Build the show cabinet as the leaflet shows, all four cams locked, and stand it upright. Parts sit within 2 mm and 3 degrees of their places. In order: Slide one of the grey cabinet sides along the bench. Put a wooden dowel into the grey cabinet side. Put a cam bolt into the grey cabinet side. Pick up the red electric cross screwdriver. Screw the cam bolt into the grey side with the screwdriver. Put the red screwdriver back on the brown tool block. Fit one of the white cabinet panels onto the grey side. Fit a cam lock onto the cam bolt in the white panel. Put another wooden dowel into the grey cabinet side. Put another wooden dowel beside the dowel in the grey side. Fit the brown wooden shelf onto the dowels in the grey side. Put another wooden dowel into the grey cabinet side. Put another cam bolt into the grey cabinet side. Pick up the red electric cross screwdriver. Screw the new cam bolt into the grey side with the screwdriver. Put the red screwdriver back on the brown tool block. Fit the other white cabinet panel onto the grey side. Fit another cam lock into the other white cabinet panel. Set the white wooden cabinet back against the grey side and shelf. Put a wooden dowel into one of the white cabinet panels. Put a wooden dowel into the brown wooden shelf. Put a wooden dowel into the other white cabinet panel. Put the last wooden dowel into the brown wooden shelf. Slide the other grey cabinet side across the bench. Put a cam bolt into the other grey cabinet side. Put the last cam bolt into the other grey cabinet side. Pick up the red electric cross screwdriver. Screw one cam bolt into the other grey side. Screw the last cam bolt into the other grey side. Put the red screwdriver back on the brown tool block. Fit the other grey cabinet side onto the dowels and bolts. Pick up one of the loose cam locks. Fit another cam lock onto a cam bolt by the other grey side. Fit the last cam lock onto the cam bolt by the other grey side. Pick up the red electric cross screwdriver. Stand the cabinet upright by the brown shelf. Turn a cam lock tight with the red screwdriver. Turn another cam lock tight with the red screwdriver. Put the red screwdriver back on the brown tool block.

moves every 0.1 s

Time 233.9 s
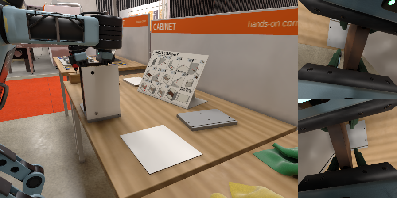C519 R444556474486599493455500589040e467502402 L427556465514599506545499411040e392496534

R499481499 L502483503
R500461500 L502463501e499475499
R499450500 L500452499e497468500
R499452499 L499453499e497470498
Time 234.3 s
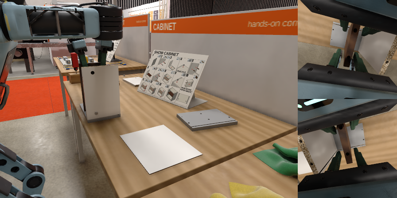C519 R444540473485599493455500589040e467495402 L427541466516598508546500411040e391488534

R500463500 L500463501
R500474500 L500474501
R500487500 L500486500
hold
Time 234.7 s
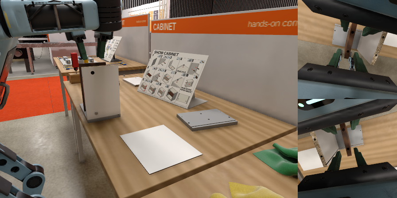C519 R444530474485599492455500589040e467489403 L427531466516598508546500411040e390481534

hold
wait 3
R500502500 L500502500
hold
hold
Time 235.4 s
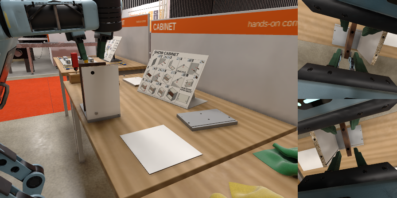C519 R444531474485599492455500589040e467489403 L428531466516598508546500411040e390481533

hold
L496494502500503500500
L490487504500506501500
L481477509499510501500
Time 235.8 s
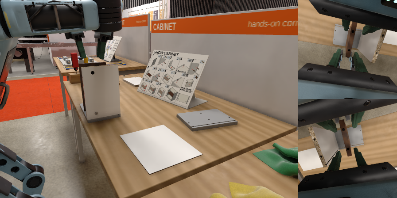C519 R444531474485599492455500589040e467489403 L426529467515599507542500409040e389480535

R500499500 L475471515499515502500
R499493500 L479478525499520502500
R500486500e499490500 L488491536500524502500
R500483501e498487500 L498506545500525502500
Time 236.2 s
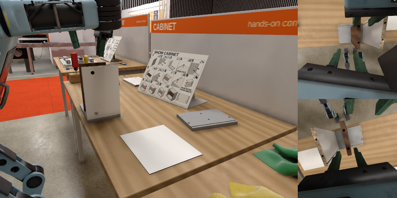C519 R444527473485599493455500589040e466487403 L417520477515599502515499401040e376480544

R500484500 L505516550500526502500
R500490500 L509522551501526502500
L510525551502525502500
L511524551503525501500e471517511
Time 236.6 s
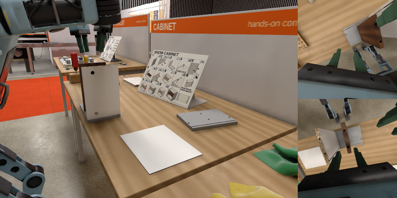C519 R444523473485599492455500589040e466484403 L420528499512599497477499403040e359491553

L511524551503525501500e475512508
L511524551503525502500
L511524551503524502500
L513526550503523502500
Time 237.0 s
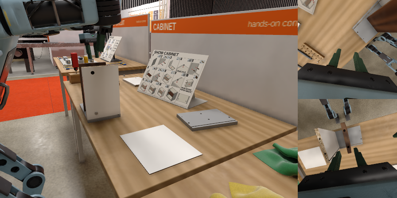C519 R444523473485599492455500589040e466484403 L424537518509600496447501415040e351496556

L515528548504522502500
L518531543503520502500
L521535539502516502500
L524538535502513502500e520510494
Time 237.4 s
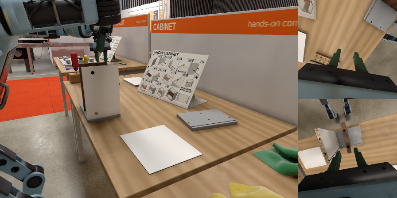C519 R444523473485599492455500589040e466484403 L431552540504600497423501437040e353501555

L526540532502511502500
L527539529502509501500
L525538526502508501500
L520527519501507501500
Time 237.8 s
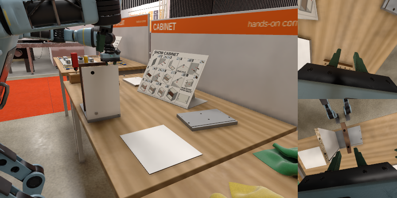C519 R444523474485599492455500589040e466484403 L441569553501600499414500449040e364507551

L513517512501504500500
L507508505501502499500
hold
hold
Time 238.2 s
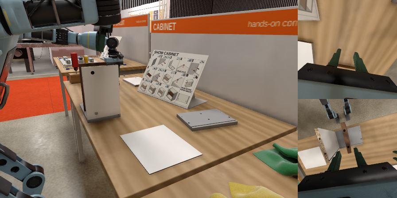C519 R444523473485599492455500589040e466484403 L445574557500600500412500452040e368509549

hold
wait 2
L500499500
R500499500 L501499500
L501499500
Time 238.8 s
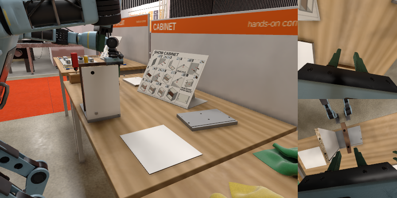C519 R444523473485599492455500589040e466484403 L445573557501600500412500452040e368509549

hold
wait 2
B500501500
B501506500
B503513500
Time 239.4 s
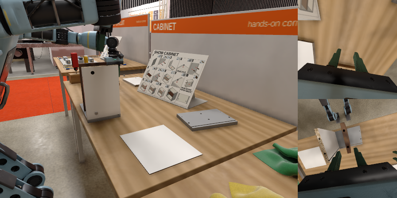C519 R443523474485599493455500589040e465484404 L445573558501600500412500452040e368509550

B505520500
B506526500
B507530500
B508533500
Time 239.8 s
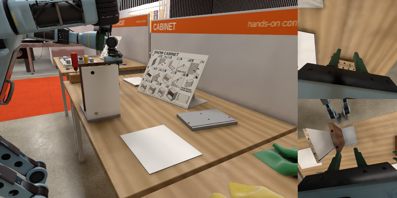C519 R440523486485599492455500589040e463484414 L441573570501600500412500452040e365509560

B508534500
B508534500
B507533500
B507530500
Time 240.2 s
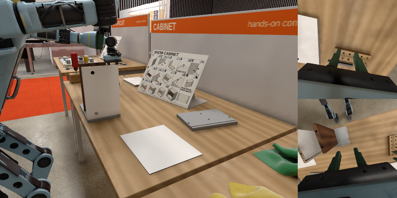C519 R437523499485599492455500589040e459484429 L438573583501600500412500452040e361509575

B506525500
B504519500
B503513500
B502507500
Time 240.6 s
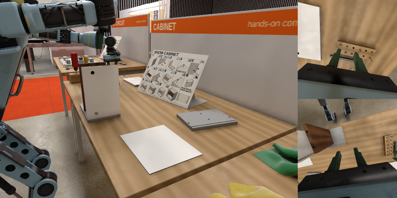C519 R434523508485599492455500589040e456484438 L435573592501600500412500452040e359509583

hold
hold
hold
hold
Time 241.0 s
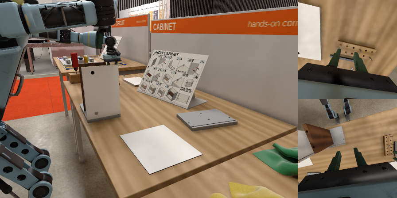C519 R434523508485599492455500589040e456484438 L435573592501600500412500452040e359509584

hold
hold
hold
R504500496502504501500 L500508500500500500480
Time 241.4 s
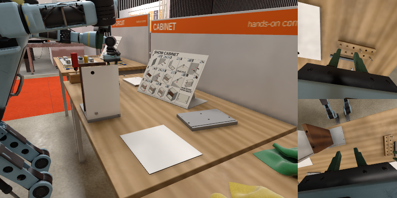C519 R434523508485599493456500590040e456484438 L435573592501600500412500452040e359509584

R509500491504510502500 L500516500
R518499483507519504500 L500521500
R525499477510526506500 L501518500
R529499473513530507500 L500511500
